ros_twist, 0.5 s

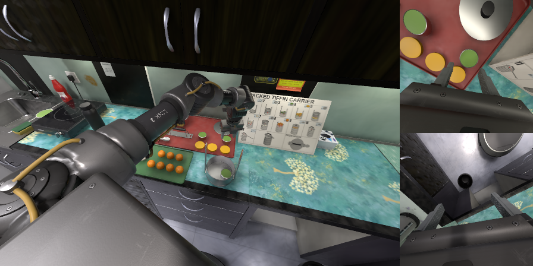R 356 -524 327, 0 0 -100, 0 100 0, 110. L 695 223 80, 13 12 -98, 65 -76 -1, 58. Base. Head 33 44. Camera 120 43 663, 61 39 -69, 54 -84 0

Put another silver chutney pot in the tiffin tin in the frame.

right_twist: {linear: {x: 0.000, y: 0.000, z: 0.000}, angular: {x: 0.00, y: 0.00, z: 0.00}}
right_gripper: {position: 0.110}
left_twist: {linear: {x: 0.013, y: 0.002, z: -0.002}, angular: {x: 0.01, y: -0.02, z: -0.01}}
left_gripper: {position: 0.058}
cmd_vel: {linear: {x: 0.000, y: 0.000}, angular: {z: 0.000}}
head: {pan: 0.00, tilt: 0.00}
